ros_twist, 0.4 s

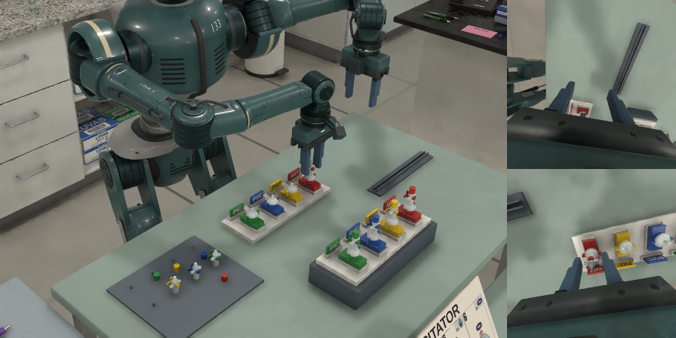R 383 156 76, 0 0 -100, 20 -98 0, 36. L 340 344 187, 0 -1 -100, 98 19 0, 60. Base. Camera 1382 -754 946, -67 50 -55, 59 81 1

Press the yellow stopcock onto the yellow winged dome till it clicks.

right_twist: {linear: {x: 0.009, y: -0.028, z: 0.060}, angular: {x: 0.00, y: 0.00, z: 0.00}}
right_gripper: {position: 0.039}
left_twist: {linear: {x: 0.000, y: 0.000, z: 0.000}, angular: {x: 0.00, y: 0.00, z: 0.00}}
left_gripper: {position: 0.060}
cmd_vel: {linear: {x: 0.000, y: 0.000}, angular: {z: 0.000}}
